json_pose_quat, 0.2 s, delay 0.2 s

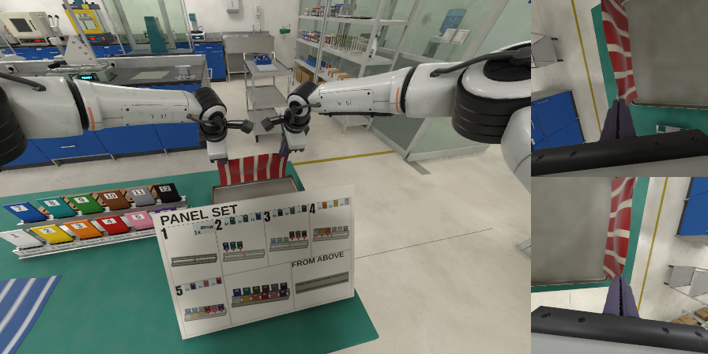R 703 -120 169, 46 6 -88, 88 10 47, 2. L 677 94 169, 47 6 -88, -88 -10 -47, 2. Base. Head -5 42. Camera 153 -7 552, 74 -7 -67, -9 -100 0
{"right": {"position": [0.703, -0.120, 0.169], "rotation": [0.159, 0.644, 0.726, 0.181], "gripper": 0.002}, "left": {"position": [0.677, 0.094, 0.169], "rotation": [0.181, -0.724, 0.646, -0.160], "gripper": 0.002}, "base": [0.000, 0.000, 0.000], "head": [-0.088, 0.732]}

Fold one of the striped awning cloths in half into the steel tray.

{"right": {"position": [0.701, -0.120, 0.148], "rotation": [0.155, 0.645, 0.727, 0.179], "gripper": 0.001}, "left": {"position": [0.675, 0.094, 0.149], "rotation": [0.178, -0.725, 0.647, -0.156], "gripper": 0.001}, "head": [-0.087, 0.732]}
